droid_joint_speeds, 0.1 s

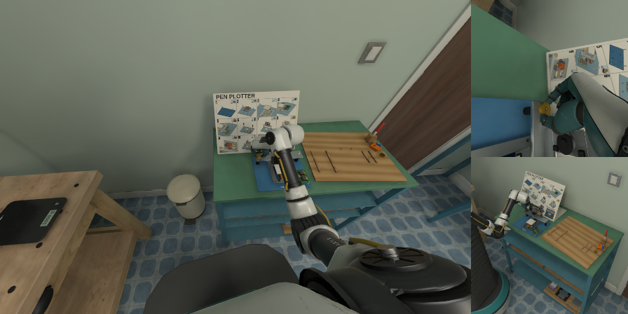R joints 22 15 101 34 -84 -47, 540 -266 77, 19 -16 -97, 65 76 0, 8, tips 14 32 125, 16 65 127, 6 45 74, -10 41 66, -21 40 60. Torso joints 358. Base. Head -15 48. Camera 82 -24 655, 62 -17 -76, -26 -97 1

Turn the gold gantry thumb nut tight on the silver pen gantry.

[0.00, 0.00, 0.00, 0.00, 0.00, 0.00, 0.89, -0.015, -0.076, 0.013, -0.015, 0.076, 0.009, 0.000, 0.000, 0.000, 0.000, 0.000, 0.000, 0.000, 0.000, 0.000, 0.000, 0.000, 0.000, 0.00, 0.00, 0.00]
